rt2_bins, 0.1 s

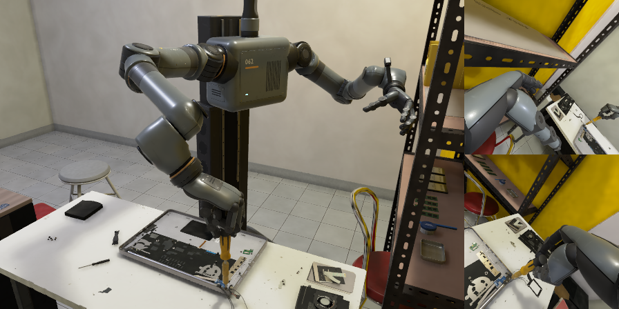R 593 -511 171, 5 5 -100, 75 66 7, 7, tips 16 29 123, 25 60 125, 6 45 63, -14 43 56. L 548 103 294, -5 -92 -38, -99 0 12, 96, tips 17 13 122, 29 -106 124, 6 -107 125, -18 -107 121. Camera 1070 -866 582, -73 57 -38, 61 79 1

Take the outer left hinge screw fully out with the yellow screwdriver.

0 127 127 128 127 128 109 255 128 128 128 128 128 128 128 128 128 128 128 128 128 128 128 128 128 128 0 128 128 128 128 128 128 128 128 128 128 128 128
